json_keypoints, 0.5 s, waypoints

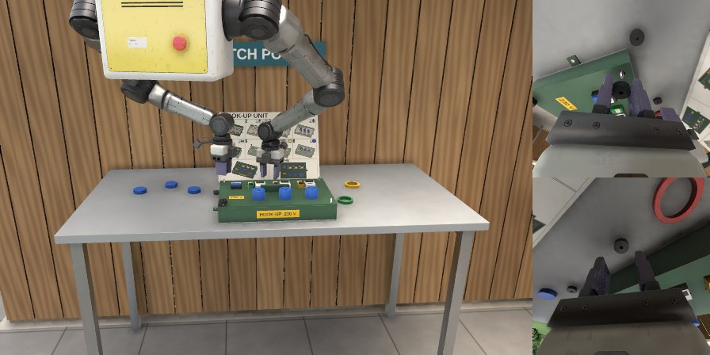R 458 -187 68, 0 0 -100, -21 -98 0, 42. L 347 -34 110, 0 0 -100, 97 -24 0, 26. Base. Camera -1127 -470 614, 93 17 -33, 19 -98 0
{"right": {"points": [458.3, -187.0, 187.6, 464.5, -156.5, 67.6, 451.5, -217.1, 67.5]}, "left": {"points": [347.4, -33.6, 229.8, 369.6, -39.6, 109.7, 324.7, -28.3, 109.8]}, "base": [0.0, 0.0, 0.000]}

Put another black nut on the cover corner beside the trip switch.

{"right": {"points": [457.9, -187.8, 187.6, 464.3, -157.4, 67.6, 451.3, -218.0, 67.6]}, "left": {"points": [348.3, -32.7, 218.4, 358.0, -35.5, 98.4, 338.3, -30.5, 98.4]}, "base": [-0.1, 0.0, 0.000]}
